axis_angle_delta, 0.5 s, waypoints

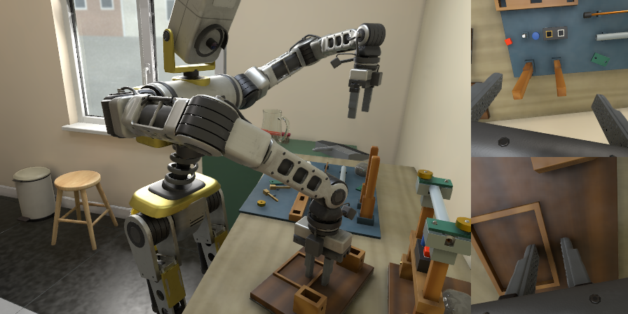R 479 -64 34, 0 0 -100, 100 -6 0, 28. L 399 330 330, 0 0 -100, 0 100 0, 110. Base. Camera 696 -662 532, -57 75 -34, 79 61 2

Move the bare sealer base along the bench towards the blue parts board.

right position: 0.0 0.0 -0.2; gripper: 0.0
left position: 0.0 0.0 0.0
base: 0.0 0.0 0.0
